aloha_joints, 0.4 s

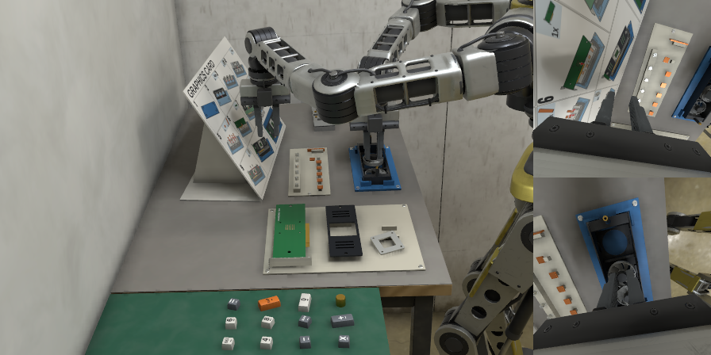R joints 87 -3 -103 90 -94 81 -25, 355 80 43, 2 -6 -100, -88 -47 1, 17. L joints 78 31 -70 67 -105 99 -28, 560 215 123, 0 -1 -100, -88 -47 0, 27. Torso joints 435. Base. Camera -186 1391 722, 48 -75 -46, -86 -51 -7
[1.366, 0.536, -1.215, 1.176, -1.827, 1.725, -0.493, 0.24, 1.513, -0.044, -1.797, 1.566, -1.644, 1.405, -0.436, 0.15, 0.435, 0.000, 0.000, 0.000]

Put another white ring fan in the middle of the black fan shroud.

[1.366, 0.536, -1.215, 1.176, -1.827, 1.725, -0.493, 0.24, 1.500, 0.003, -1.780, 1.600, -1.648, 1.364, -0.452, 0.00, 0.435, 0.000, 0.000, 0.000]
